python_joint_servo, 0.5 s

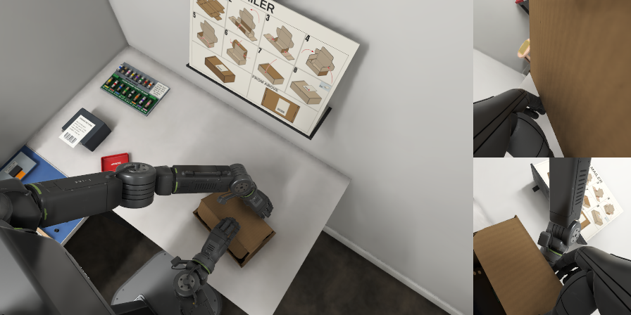R joints 13 31 -79 107 -58 -63 82, 397 -37 157, 61 -2 -79, 75 33 58, 61, tips 12 2 105, 18 76 106, 4 76 105, -10 76 102, -23 76 91. L joints 45 -3 -64 32 67 -46 -67, 530 -25 55, 10 18 -98, -7 98 17, 81, tips 12 13 102, 17 -90 104, 3 -92 104, -11 -92 101, -24 -90 84. Torso joints 916. Base. Camera 321 -158 1112, 26 27 -93, 72 -70 0
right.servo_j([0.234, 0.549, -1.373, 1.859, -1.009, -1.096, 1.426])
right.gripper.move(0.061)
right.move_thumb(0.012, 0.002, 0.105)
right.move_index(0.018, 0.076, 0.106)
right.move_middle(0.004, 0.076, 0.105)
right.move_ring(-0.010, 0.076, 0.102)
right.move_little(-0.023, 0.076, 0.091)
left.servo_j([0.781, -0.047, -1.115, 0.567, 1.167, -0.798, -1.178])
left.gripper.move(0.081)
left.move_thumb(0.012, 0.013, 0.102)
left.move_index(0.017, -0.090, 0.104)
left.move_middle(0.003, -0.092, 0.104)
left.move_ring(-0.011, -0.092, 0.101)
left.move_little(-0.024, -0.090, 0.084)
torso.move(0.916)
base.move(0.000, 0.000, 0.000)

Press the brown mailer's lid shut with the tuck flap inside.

right.servo_j([0.213, 0.522, -1.389, 1.758, -1.219, -1.108, 1.553])
right.gripper.move(0.060)
right.move_thumb(0.013, 0.001, 0.104)
right.move_index(0.017, 0.074, 0.106)
right.move_middle(0.004, 0.074, 0.105)
right.move_ring(-0.010, 0.075, 0.103)
left.move_thumb(0.013, 0.014, 0.102)
left.move_index(0.018, -0.095, 0.101)
left.move_little(-0.024, -0.091, 0.084)
